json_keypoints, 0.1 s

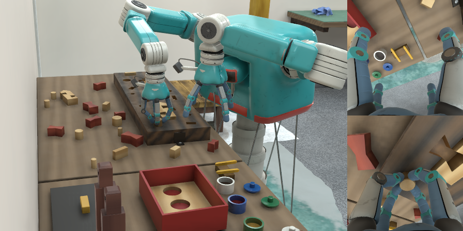R 429 30 66, -4 3 -100, -90 43 5, 18, tips 0 -11 122, 16 0 122, 0 21 122, -15 0 122. L 418 282 182, 0 0 -100, 0 -100 0, 126, tips 0 73 123, 73 0 123, 0 -73 123, -73 0 123. Base. Camera 1116 1192 599, -51 -78 -36, -85 53 3
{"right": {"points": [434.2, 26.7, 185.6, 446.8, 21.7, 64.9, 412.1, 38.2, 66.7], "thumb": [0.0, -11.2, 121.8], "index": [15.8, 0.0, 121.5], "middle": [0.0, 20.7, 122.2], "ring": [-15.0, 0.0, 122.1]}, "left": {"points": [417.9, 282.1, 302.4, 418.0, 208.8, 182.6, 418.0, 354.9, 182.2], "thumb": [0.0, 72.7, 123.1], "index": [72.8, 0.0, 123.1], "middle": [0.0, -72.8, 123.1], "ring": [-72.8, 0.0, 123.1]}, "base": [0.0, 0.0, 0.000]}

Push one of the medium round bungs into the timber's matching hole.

{"right": {"points": [434.1, 27.0, 177.8, 439.9, 24.9, 57.4, 418.4, 35.0, 58.5], "thumb": [0.0, 13.8, 103.8], "index": [-23.2, 4.0, 87.5], "middle": [0.0, -22.2, 81.5], "ring": [25.0, 4.0, 85.2]}, "left": {"points": [418.7, 282.3, 302.3, 418.6, 208.9, 182.5, 418.6, 355.0, 182.1]}, "base": [0.2, 0.0, 0.000]}
